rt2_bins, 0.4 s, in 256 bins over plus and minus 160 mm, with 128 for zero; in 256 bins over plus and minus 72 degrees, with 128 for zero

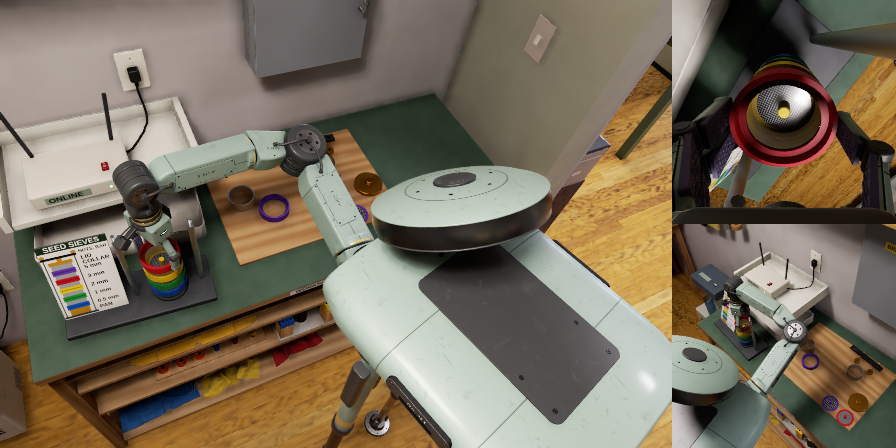R 624 296 973, 0 0 -100, -96 -27 0, 88. Base. Camera -50 462 1975, 40 -44 -80, -64 -76 11

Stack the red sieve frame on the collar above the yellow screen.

0 128 128 125 128 128 128 79 128 128 128
